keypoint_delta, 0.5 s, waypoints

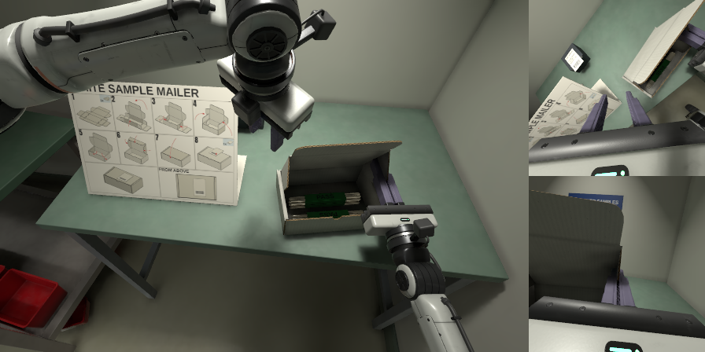R 268 444 406, -3 -9 100, 100 3 4, 2. L 3 311 362, 2 90 43, 72 29 -63, 44. Base. Head 2 50. Camera 582, 0 77 64, 100 0 0

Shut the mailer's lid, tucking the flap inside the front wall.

R499500501495503499504503499 L559461555502509436550517482 B500500500 E499500
